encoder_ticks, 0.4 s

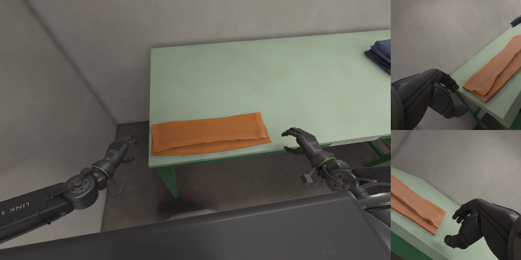R joints -1 104 -70 128 -75 -56 159, 342 -384 865, 56 13 -82, 83 -1 56, 36, tips 13 15 104, 18 63 105, 3 63 105, -10 64 102, -23 66 92. L joints 24 75 -74 135 -42 -36 106, 393 167 860, 45 -32 -83, -79 30 -54, 36, tips 13 -15 105, 17 -64 105, 4 -64 105, -11 -64 102, -23 -66 92. Torso joints 713. Base. Head -9 57. Camera 120 -11 1369, 53 -8 -84, -15 -99 0
2040,3226,1254,3501,1199,1414,3853,36,13,15,104,18,63,105,3,63,105,-10,64,102,-23,66,92,2316,2900,1206,3582,1569,1633,3249,36,13,-15,105,17,-64,105,4,-64,105,-11,-64,102,-23,-66,92,713,0,0,2048,1950,2699

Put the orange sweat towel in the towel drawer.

2040,3235,1253,3505,1200,1416,3857,36,13,15,104,18,63,105,4,63,105,-10,64,102,-23,66,92,2328,2916,1210,3580,1586,1667,3248,37,13,-15,105,17,-64,105,4,-64,105,-11,-64,102,-23,-65,92,713,0,0,2048,1952,2697
